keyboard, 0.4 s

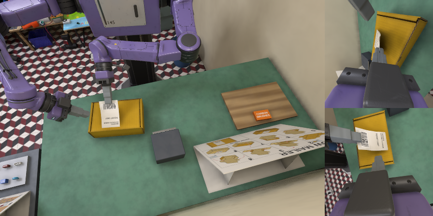R -320 635 304, 64 77 5, 7 0 -100, 0. L -238 644 370, 5 64 -76, -4 77 64, 0. Camera 779, -2 89 46, 100 2 0

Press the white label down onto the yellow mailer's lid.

R> d68 f30 s7 L> a1 f26 w8
